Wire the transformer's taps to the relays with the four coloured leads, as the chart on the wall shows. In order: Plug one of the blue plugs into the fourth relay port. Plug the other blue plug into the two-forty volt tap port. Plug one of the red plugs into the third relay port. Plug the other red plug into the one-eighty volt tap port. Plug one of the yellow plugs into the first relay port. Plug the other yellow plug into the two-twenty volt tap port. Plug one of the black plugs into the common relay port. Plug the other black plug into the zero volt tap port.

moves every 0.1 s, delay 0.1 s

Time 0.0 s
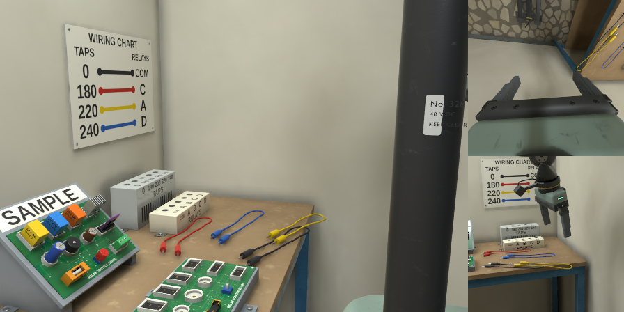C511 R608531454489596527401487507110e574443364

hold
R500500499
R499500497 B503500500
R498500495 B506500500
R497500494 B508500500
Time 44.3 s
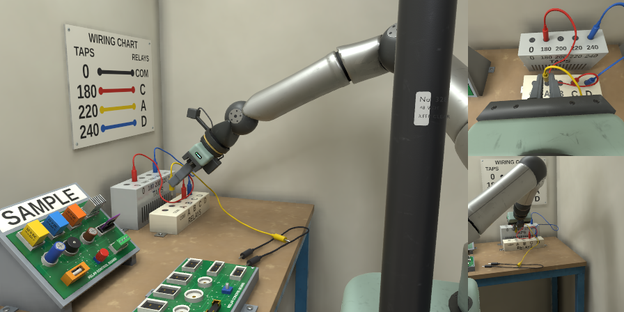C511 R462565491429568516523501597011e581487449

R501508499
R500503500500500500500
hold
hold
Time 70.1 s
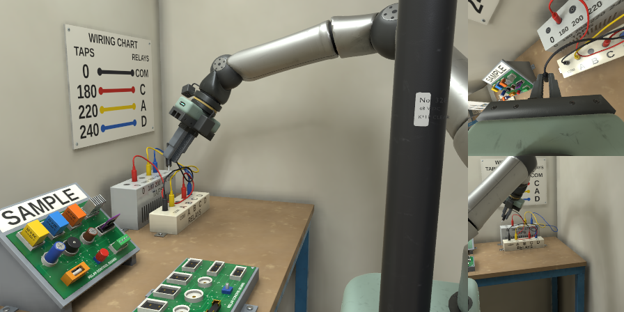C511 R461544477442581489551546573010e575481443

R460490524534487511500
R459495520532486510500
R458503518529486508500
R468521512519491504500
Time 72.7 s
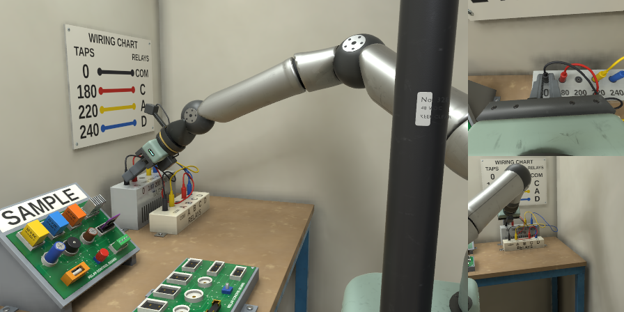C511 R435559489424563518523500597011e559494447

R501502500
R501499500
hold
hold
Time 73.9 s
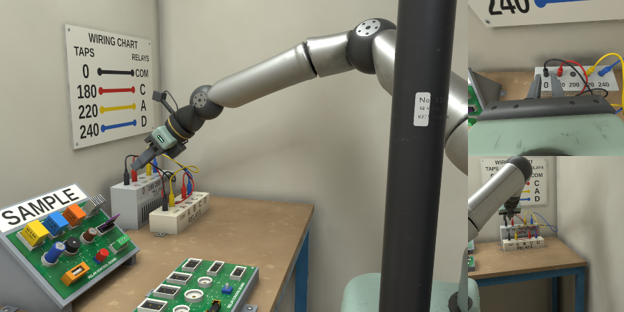C511 R443550488426565517523500597019e566485444

R528461493e531478489
R522464493500499500536e524481489
R514473496e516487492
R509483498e509493495
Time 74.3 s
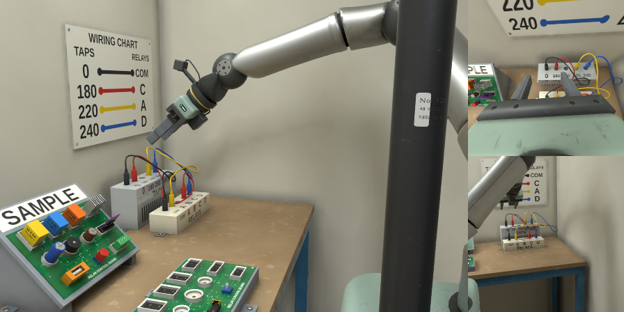C511 R455533485426565517523500597060e580475440

R504493499e504498498
R501498499e501500500
Re500501501
hold
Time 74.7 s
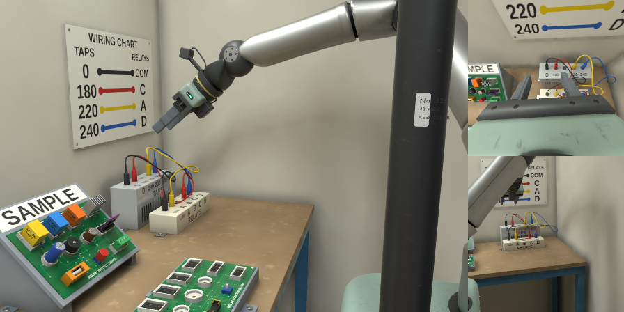C511 R458529484426565517522500597060e582473438

hold
hold
hold
hold
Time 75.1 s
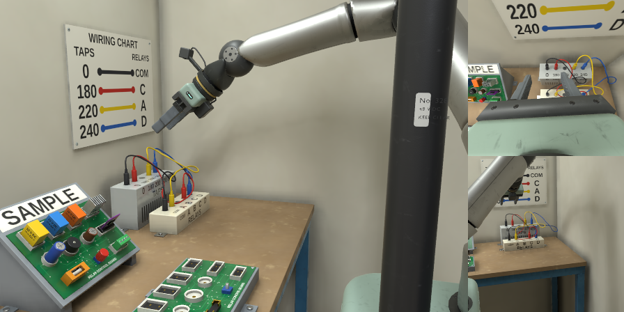C511 R458529484426565517522500597060e583473438

hold
hold
hold
hold
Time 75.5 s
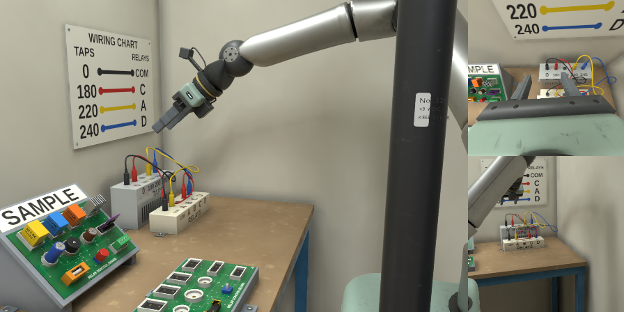C511 R458529484426565517522500597060e583473438

done
